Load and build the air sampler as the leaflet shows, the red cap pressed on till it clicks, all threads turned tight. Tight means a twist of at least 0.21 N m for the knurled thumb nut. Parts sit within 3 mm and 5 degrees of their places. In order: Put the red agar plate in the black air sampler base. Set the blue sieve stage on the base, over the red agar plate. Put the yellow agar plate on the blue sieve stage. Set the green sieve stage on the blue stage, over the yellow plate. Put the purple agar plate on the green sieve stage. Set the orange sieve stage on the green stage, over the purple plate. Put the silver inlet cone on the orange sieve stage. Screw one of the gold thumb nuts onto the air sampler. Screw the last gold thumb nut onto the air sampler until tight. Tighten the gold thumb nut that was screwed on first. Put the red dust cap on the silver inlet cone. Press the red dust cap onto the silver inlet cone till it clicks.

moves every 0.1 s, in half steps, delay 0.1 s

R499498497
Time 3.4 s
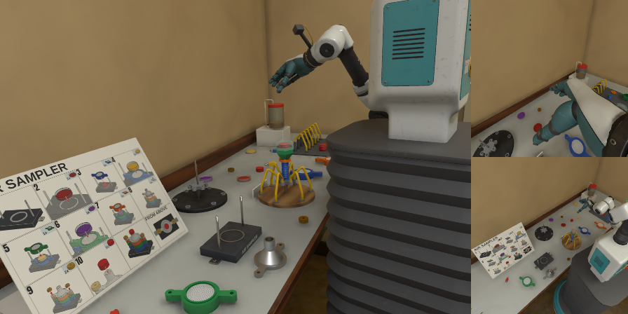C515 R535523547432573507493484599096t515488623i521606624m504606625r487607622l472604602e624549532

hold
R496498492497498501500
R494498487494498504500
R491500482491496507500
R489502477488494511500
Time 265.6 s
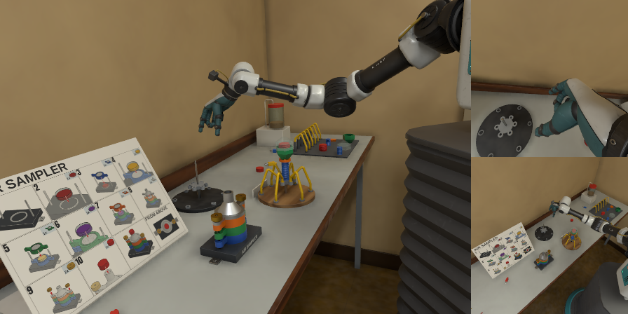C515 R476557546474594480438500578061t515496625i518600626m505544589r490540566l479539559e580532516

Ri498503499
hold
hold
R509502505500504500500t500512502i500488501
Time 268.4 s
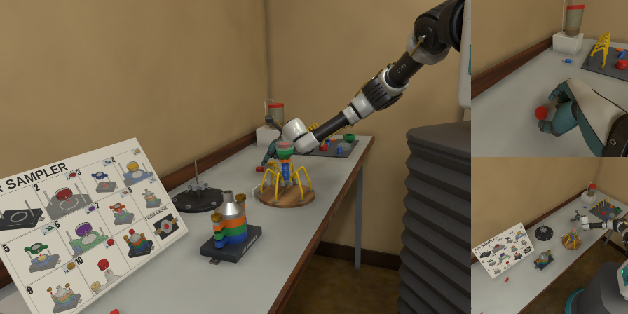C515 R526601589440579515524500597032t515514624i515579625m506544574r490540566l478539560e618533530

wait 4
R499496497
hold
R499494497
hold
hold
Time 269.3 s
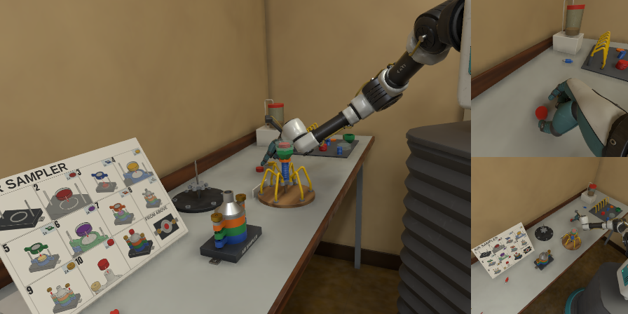C515 R525601589440579514524500597032t515514624i515579625m506544574r490540566l478539560e618533529

hold
R496506501
R489518501
R485526499
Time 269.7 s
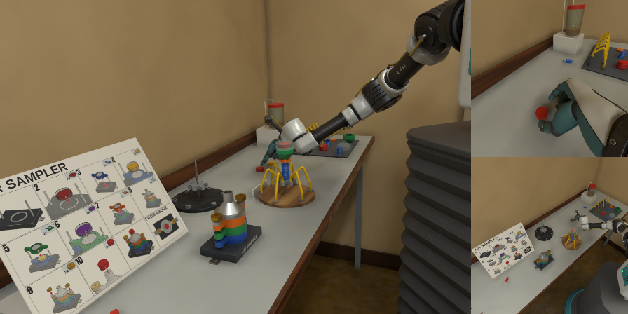C515 R525602589440579515524500597032t515514624i515579625m506544574r490540566l478539560e618534529

R485526499
R487524500
R489518501
R494510498
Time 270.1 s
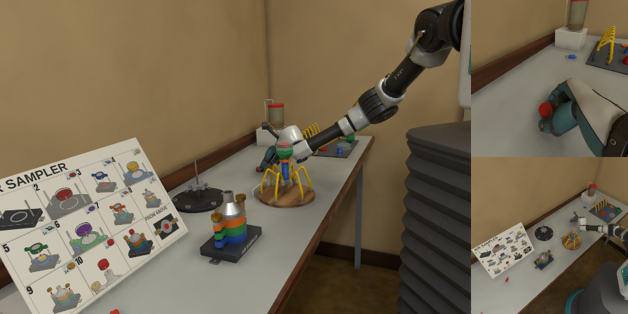C515 R522608590440579514524500597032t515514624i515579625m506544574r490540566l478539560e612541523

hold
hold
Rt500507500i500494500
Rt500513500i500488500
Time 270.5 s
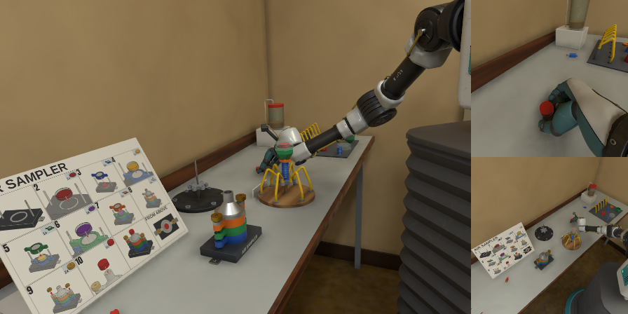C515 R521609590440579514524500597032t515514624i515579625m506544574r490540566l478539560e611543521

Ri500488500
Rt500511500i500488500
Rt500502499i500496499
Rt501510497i502489497m500500498r500500498l501500498
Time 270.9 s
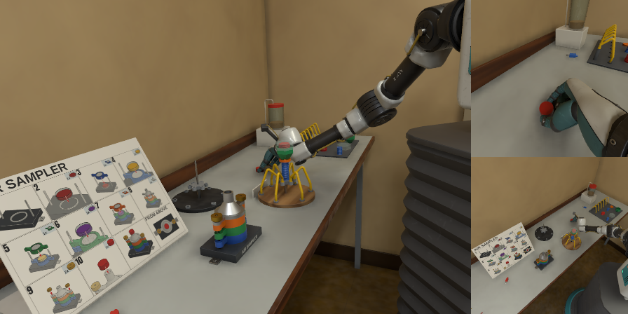C515 R521609590440579515524500597016t515525625i515569626m506544574r490540566l478539560e611543521

Rt501518494i503482494m500500497r500500497
Rt502520494i503481494m500500497l501500497
Rt502521494i503480494m500500497r500500497
Rt501514497i502486496m500500497r500500497l501500497
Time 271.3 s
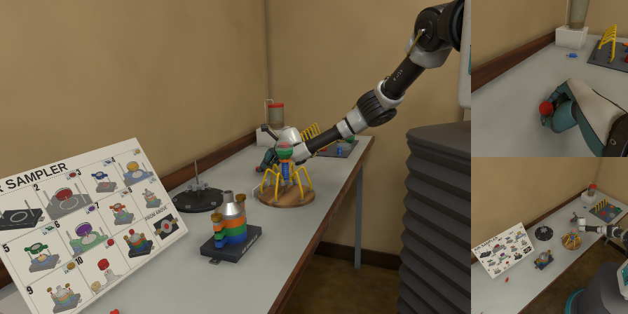C515 R521609590440579515524500597015t515526624i515568625m506544571r490540563l479539557e611543521

Rt501508498i501491498m500500497r500500497
Rm500500497r500500497l500500498
Rt501509498m500500497r500500497l500500498
Rm500500497l500500498
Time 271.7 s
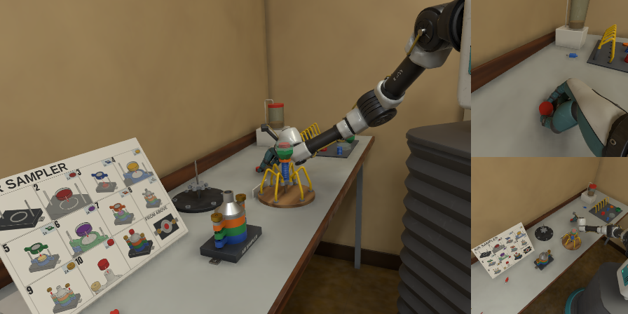C515 R521609590440579515524500597016t515525624i515568625m506544567r490540560l479539554e611543521

R501488498
R501476498m500500497r500501498l500501498
R498460493499498497500
R498446482495494496500
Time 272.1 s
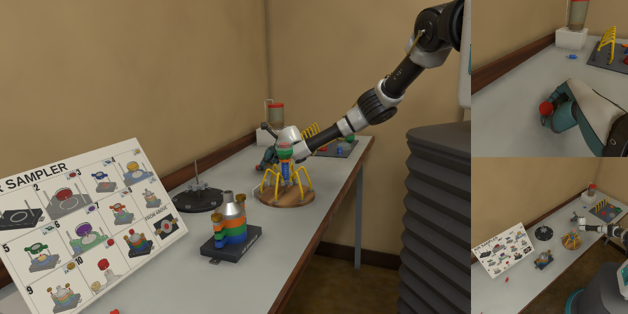C515 R521606590440579515524500597016t515525624i515568625m506544564r491540558l479540552e611542522

R492442463488490492500m500501499r499501499l500501499
R487454440481482487500t501511498i501490498r499502499
R482466424477476481500t501513497i501488497
R482470418473474480500t502515496i502486496l500501500
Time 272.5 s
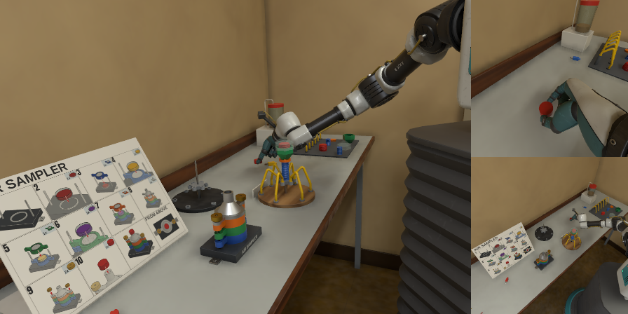C515 R519597581444583502515508599016t515525624i515568625m506545563r490542556l478541551e615530531

R478470416471474479500t502516496i503483495r500501500
R480472417473474480500t502518495i503481494
R480472417473474480500t501520494i503479493
R482472418474474478500i503480494
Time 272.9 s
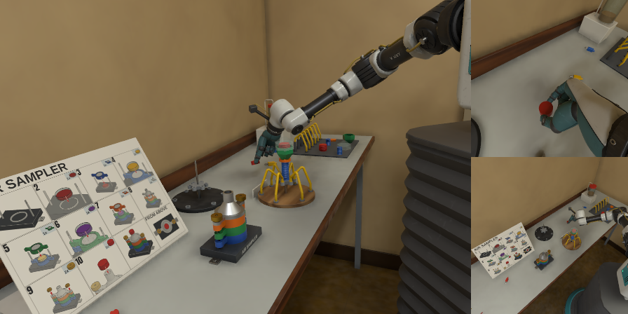C515 R516593564458588478500525597015t516526624i515567625m506545563r490543556l478542551e612515537

R480470417473474480500
R482472418473474480500
R482472418473476480500t501514497i502486496r500501499
R480472417473474480500t501508499i501491498
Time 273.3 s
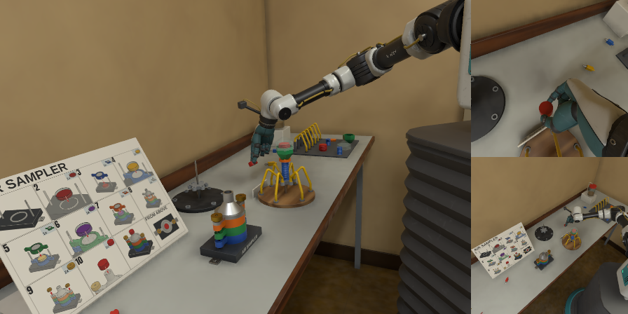C515 R512588547476586456488543590015t515526624i515568625m506545563r490543556l478542551e607513537

R478472410474472483500
R476472403475470485500t501509498
R475472394480470491500
R477470390484470499500
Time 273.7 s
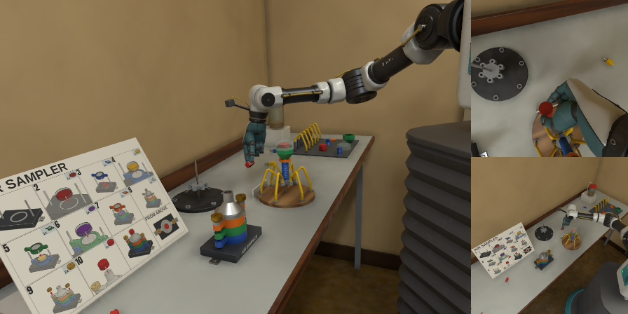C515 R508583529495578438478560577016t515525624i515568625m506545563r490543556l478542551e600526530

R478470387490472509500
R482468388500472519500
R485470391505474527500
R487472396508478532500
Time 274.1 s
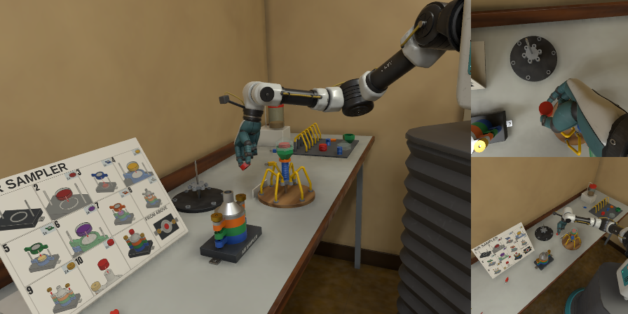C515 R504577507502576435459560569016t515525624i515568625m506545563r490543556l478542551e595535523

R487474402507480534500
R488476407509480535500
R486476406509480535500
R486476406509482535500
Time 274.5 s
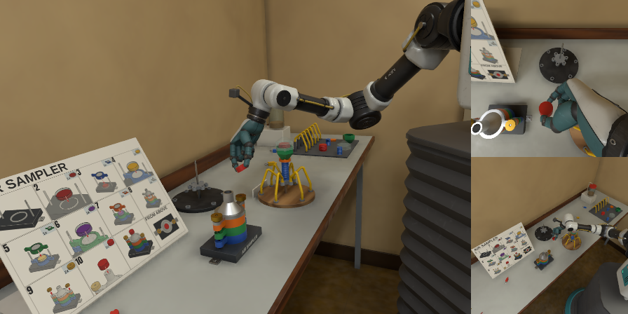C515 R500573488493580440437543564016t515525624i515568625m506545563r490543556l478542551e598544516

R486476406509482535500
R488476405511480536500
R488478407511480536500
R488478407509482535500
